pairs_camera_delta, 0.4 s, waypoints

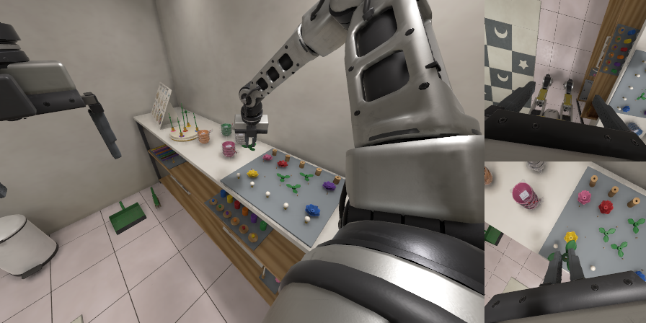R 31 -71 628, 1 58 82, 100 2 -2, 14. L -247 6 222, 0 82 57, 71 -41 58, 110. Base. Head -45 35. Camera 505, 0 -82 -57

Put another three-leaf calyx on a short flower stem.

R: position x=-49 y=-32 z=+1 rotation rx=-0.1 ry=+8.2 rz=+6.0 grip=-14 | L: position x=+0 y=+0 z=+0 | base forward=+0 left=+0 turn_left=+0.0
